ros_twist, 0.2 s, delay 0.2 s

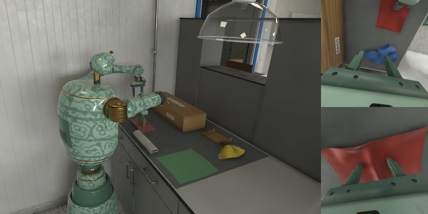R 456 49 916, -1 0 -100, 23 97 0, 70. L 552 236 1083, 1 0 -100, -98 22 -1, 60. Base. Camera -532 -1219 1644, 64 69 -34, 74 -67 5

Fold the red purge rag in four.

right_twist: {linear: {x: 0.000, y: 0.000, z: 0.000}, angular: {x: 0.00, y: 0.00, z: 0.00}}
right_gripper: {position: 0.078}
left_twist: {linear: {x: 0.000, y: 0.000, z: 0.000}, angular: {x: 0.00, y: 0.00, z: 0.00}}
left_gripper: {position: 0.060}
cmd_vel: {linear: {x: 0.000, y: 0.000}, angular: {z: 0.00}}
